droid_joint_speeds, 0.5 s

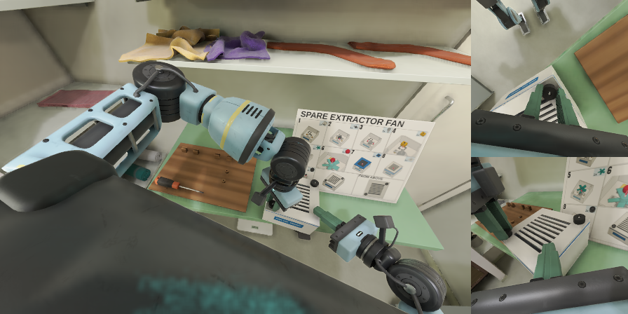R joints 4 23 -9 130 -122 55 -33, 392 -115 961, 56 75 -36, 80 -60 0, 0. L joints 108 15 -107 110 89 -74 -126, 361 17 964, 0 0 -100, 64 77 0, 24. Torso joints 496. Base. Camera 114 33 1419, 61 27 -74, 41 -91 0

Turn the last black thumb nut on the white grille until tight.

[0.00, 0.00, 0.00, 0.00, 0.00, 0.00, 0.00, 1.00, 0.00, 0.00, 0.00, 0.00, 0.00, 0.00, 0.00, 0.68, 0.000, 0.000, 0.000, 0.000]
